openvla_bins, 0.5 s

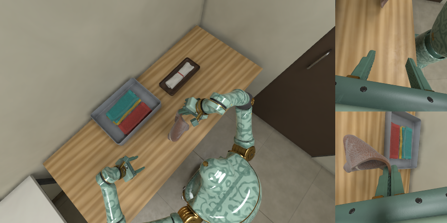R 68 3 795, -59 16 79, -74 -50 -45, 3. L -158 286 919, 55 -5 83, 58 74 -34, 60. Base. Camera 1180, -2 -33 -94

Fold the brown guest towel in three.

135 123 133 89 152 179 0 144 112 124 140 137 119 140 128 128 128
